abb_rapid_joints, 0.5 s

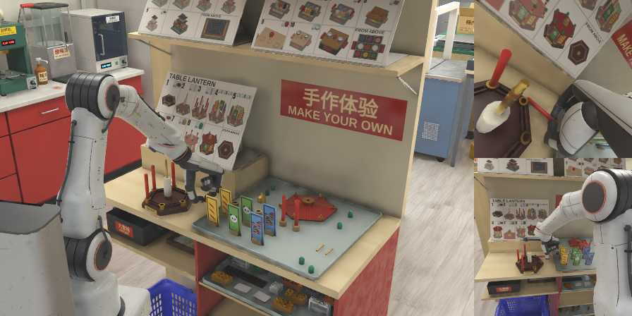R joints 5 14 115 -61 39 59, 620 -132 29, -10 -12 -99, 79 -61 -1, 0, tips 25 52 154, 26 79 157, 10 63 90, -14 61 80, -31 60 72. Torso joints 453. Base. Camera -814 -572 831, 90 21 -39, 22 -97 0
MoveAbsJ [4.6,13.8,114.8,-60.6,38.9,58.9], vmax, fine, tool0;
g_MoveTo 0.0;
Set_thumb [25.4,52.3,154.4];
Set_index [26.4,79.2,156.6];
Set_middle [9.5,63.4,89.6];
Set_ring [-14.3,61.0,79.6];
Set_little [-31.4,59.5,72.4];
Set_torso [453.1];
Set_base [0.0,0.0,0.0];

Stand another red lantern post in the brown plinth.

MoveAbsJ [4.5,9.7,112.1,-55.1,44.4,48.8], vmax, fine, tool0;
Set_thumb [25.2,60.6,150.3];
Set_index [28.0,71.4,153.0];
Set_middle [9.5,63.4,89.4];
Set_ring [-14.5,61.4,79.2];
Set_little [-30.8,59.5,72.8];
Set_base [-0.1,-0.1,0.0];
